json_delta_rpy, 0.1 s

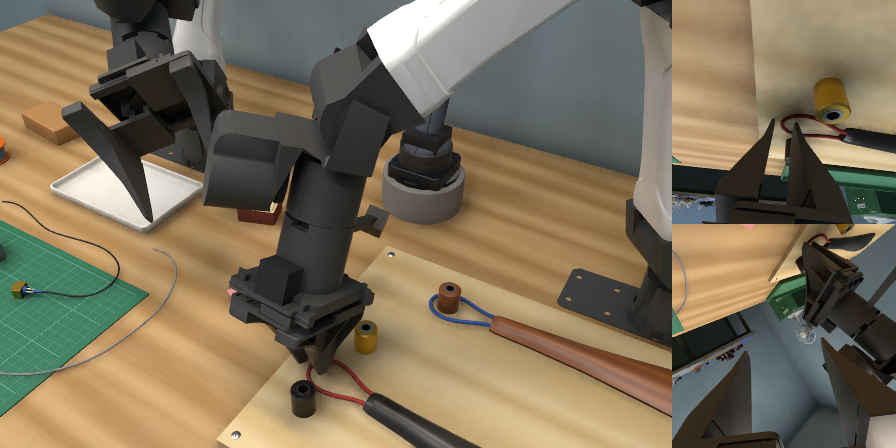R 281 -116 934, 63 67 -38, -58 74 34, 75. L 302 38 823, 38 -2 -92, 8 100 1, 20. Camera 638 273 1290, -67 -42 -61, -53 85 0

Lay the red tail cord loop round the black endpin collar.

{"left": {"grip": 0.03}}
